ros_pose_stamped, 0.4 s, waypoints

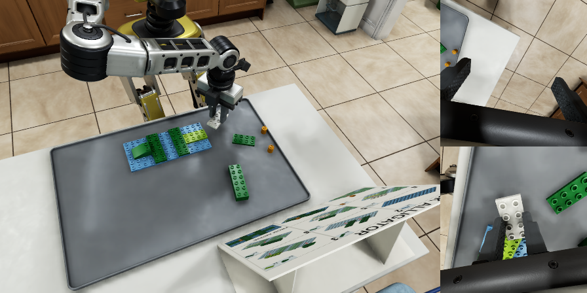R 374 -64 58, 0 1 -100, 94 35 0, 24. L 348 247 330, 0 0 -100, 0 100 0, 110. Base. Camera 834 -446 711, -45 40 -80, 59 80 6
right_pose: {position: {x: 0.3742, y: -0.0639, z: 0.0581}, orientation: {x: -0.571, y: -0.821, z: -0.003, w: 0.000}}
right_gripper: {position: 0.0245}
left_pose: {position: {x: 0.3476, y: 0.2470, z: 0.3302}, orientation: {x: 0.001, y: -1.000, z: 0.000, w: 0.001}}
left_gripper: {position: 0.1100}
base: {forward: 0.0000, left: 0.0000, turn_left: 0.000}

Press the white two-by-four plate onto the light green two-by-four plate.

right_pose: {position: {x: 0.3729, y: -0.1307, z: 0.0555}, orientation: {x: -0.764, y: -0.646, z: -0.001, w: 0.001}}
right_gripper: {position: 0.0000}
left_pose: {position: {x: 0.3478, y: 0.2469, z: 0.3304}, orientation: {x: 0.001, y: -1.000, z: -0.001, w: 0.001}}
base: {forward: -0.0001, left: 0.0000, turn_left: 0.000}
